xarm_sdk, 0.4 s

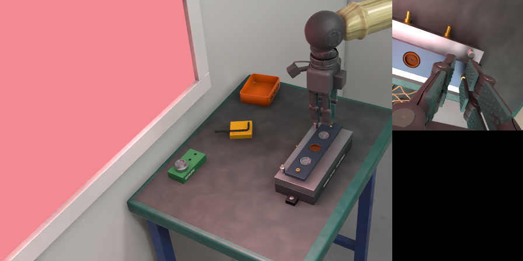R 729 -72 912, 0 0 -100, 23 -97 0, 18. Camera 120 808 1746, 61 -49 -62, -69 -71 -13
arm.set_servo_cartesian([728.6, -72.4, 912.4, -179.8, 0.0, 13.6])
arm.set_gripper_position(135)

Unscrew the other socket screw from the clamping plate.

arm.set_servo_cartesian([719.0, -40.7, 913.5, -179.8, 0.0, -32.0])
arm.set_gripper_position(158)
